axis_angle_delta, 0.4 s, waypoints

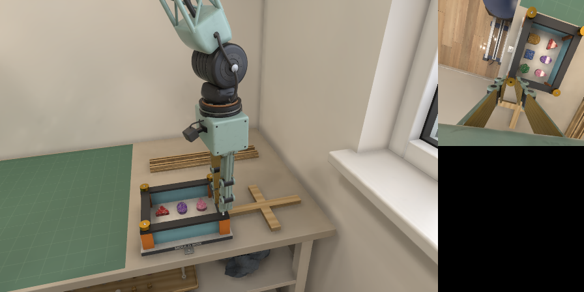R 702 -192 928, 0 0 -100, 46 89 0, 25. Base. Camera 263 -578 1404, 65 58 -48, 66 -75 -3

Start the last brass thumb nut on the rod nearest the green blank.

position: 0.0 0.0 -1.5; gripper: 0.0
base: 0.0 0.0 0.0
